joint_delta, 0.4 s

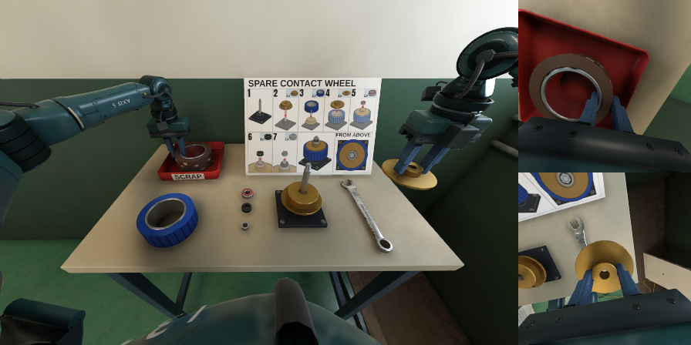R joints 129 51 -119 97 -67 90 32, 460 -282 144, 0 0 -100, 14 -99 0, 42. L joints 98 45 -97 63 -84 91 -148, 573 360 47, 0 0 -100, -24 97 0, 23. Torso joints 245. Base. Head 8 40. Camera 114 12 383, 76 11 -64, 14 -99 0

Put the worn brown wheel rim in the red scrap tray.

R501500500500500501500490 L499499500498500500499516
